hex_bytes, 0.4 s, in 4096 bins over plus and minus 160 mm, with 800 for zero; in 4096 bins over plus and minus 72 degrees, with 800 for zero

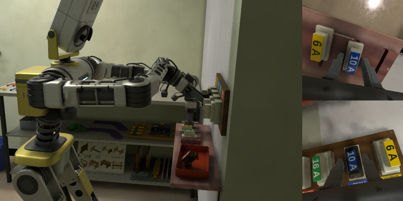R 213 322 1202, 81 58 -9, 11 0 99, 39. L 205 530 1515, 0 100 0, 3 0 100, 39. Camera 576, 1 27 96, 100 -2 0

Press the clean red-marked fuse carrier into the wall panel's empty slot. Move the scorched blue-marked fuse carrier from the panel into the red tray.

8048007FE800800800FFF8007FF7FC800800800FFF
